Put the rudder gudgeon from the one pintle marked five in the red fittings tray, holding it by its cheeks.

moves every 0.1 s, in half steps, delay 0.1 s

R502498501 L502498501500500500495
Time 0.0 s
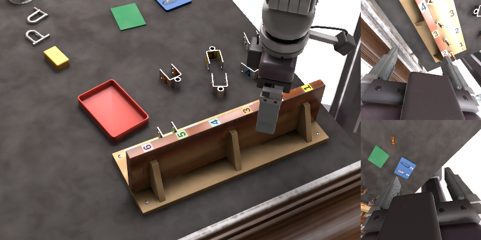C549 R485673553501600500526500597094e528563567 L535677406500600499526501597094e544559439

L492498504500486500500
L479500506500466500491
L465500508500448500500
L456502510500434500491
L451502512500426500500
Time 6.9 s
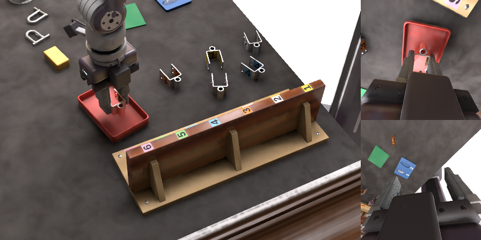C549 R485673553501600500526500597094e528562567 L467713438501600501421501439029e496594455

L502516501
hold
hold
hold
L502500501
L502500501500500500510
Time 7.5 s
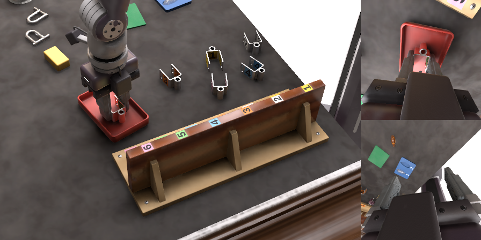C549 R485673553501600500526500597094e528562567 L467717438500600500421500439029e495598455

hold
hold
hold
L502492501
L504468501
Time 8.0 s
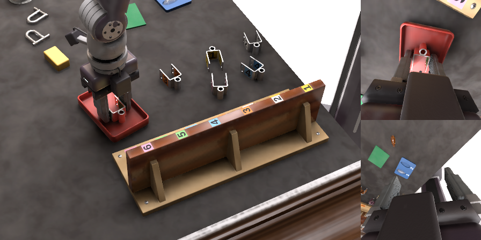C549 R485673553501600500526500597094e528562567 L467717438500600500421500439039e495599455

L504440501500500500540
L510418503500500500540
L519408505500500500540
L534416509
L542432511
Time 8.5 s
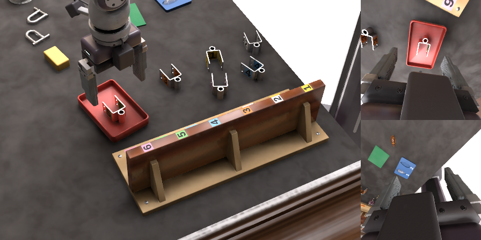C549 R485673553501600500526499597094e528562567 L469699438499600500421499439094e498583456

L532460508
hold
hold
L502498501
hold
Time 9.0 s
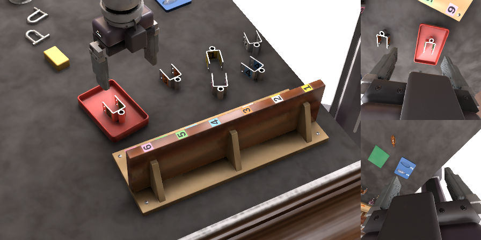C549 R485673553501600500526499597094e528563567 L474692440500600500421500439094e503574458

hold
hold
hold
hold
hold
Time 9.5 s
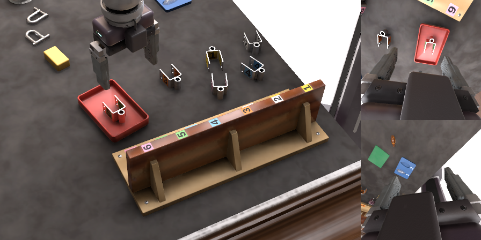C549 R485673553501600500526500597094e528562567 L475692440500600500421500439094e503574458

hold
hold
hold
hold
hold
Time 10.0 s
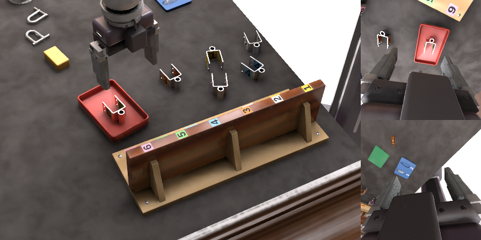C549 R485673553501600500526500597094e528562567 L475692440500600500421500439094e503574458

done
